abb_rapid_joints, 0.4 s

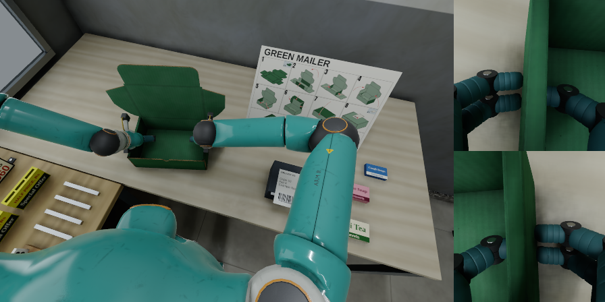R joints 88 45 -89 108 -130 65 4, 499 -58 18, 42 10 -90, 4 -99 -10, 5, tips 0 -10 127, 12 12 127, -12 13 127. L joints 100 59 -116 120 -149 56 26, 497 184 16, 57 -2 -82, 4 -100 5, 7, tips 0 11 128, 12 -13 130, -12 -13 130. Torso joints 462. Base. Camera 99 -154 706, 47 3 -88, 8 -100 1
T_ROB_R: MoveAbsJ [88.3,44.9,-89.4,108.1,-129.6,64.9,3.5], vmax, fine, tool0;
T_ROB_R: g_MoveTo 5.1;
T_ROB_R: Set_thumb [0.0,-10.0,126.6];
T_ROB_R: Set_index [11.5,11.7,127.2];
T_ROB_R: Set_middle [-11.5,12.7,127.3];
T_ROB_L: MoveAbsJ [100.3,58.7,-115.8,120.1,-148.9,55.6,26.1], vmax, fine, tool0;
T_ROB_L: g_MoveTo 7.0;
T_ROB_L: Set_thumb [0.0,11.0,127.9];
T_ROB_L: Set_index [11.5,-12.8,130.0];
T_ROB_L: Set_middle [-11.5,-13.4,130.1];
Set_torso [461.6];
Set_base [0.0,0.0,0.0];

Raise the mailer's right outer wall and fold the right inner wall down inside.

T_ROB_R: MoveAbsJ [84.9,49.2,-86.8,109.9,-130.9,57.1,3.8], vmax, fine, tool0;
T_ROB_R: g_MoveTo 0.1;
T_ROB_R: Set_thumb [0.0,3.6,118.3];
T_ROB_R: Set_index [11.5,-2.0,120.4];
T_ROB_R: Set_middle [-11.5,0.4,121.4];
T_ROB_L: MoveAbsJ [97.7,57.1,-115.9,119.4,-154.0,58.7,29.0], vmax, fine, tool0;
T_ROB_L: g_MoveTo 4.4;
T_ROB_L: Set_thumb [0.0,10.3,127.6];
T_ROB_L: Set_index [11.5,-11.6,129.7];
T_ROB_L: Set_middle [-11.5,-11.1,129.7];
Set_torso [460.3];
Set_base [0.2,0.0,0.0];
